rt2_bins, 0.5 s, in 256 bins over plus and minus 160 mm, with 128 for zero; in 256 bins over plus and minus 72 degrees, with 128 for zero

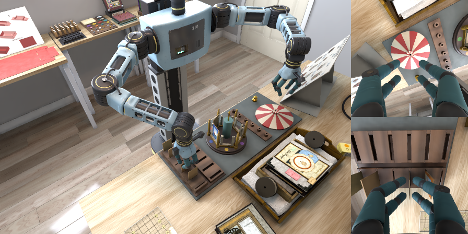R 496 -288 94, -1 0 -100, 100 4 -1, 12, tips 19 -14 131, 19 14 131, -19 13 131, -19 -14 131. L 496 269 188, 0 0 -100, -40 -92 0, 36, tips 19 26 131, 19 -26 131, -19 -26 131, -19 26 131. Base. Camera 932 -556 870, -62 34 -71, 54 84 -7

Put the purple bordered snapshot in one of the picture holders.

0 128 128 128 128 128 128 255 128 133 128 128 124 128 128 124 128 128 132 128 128 128 128 128 128 128 173 128 128 128 128 128 128 128 128 128 128 128 128 128 128 128
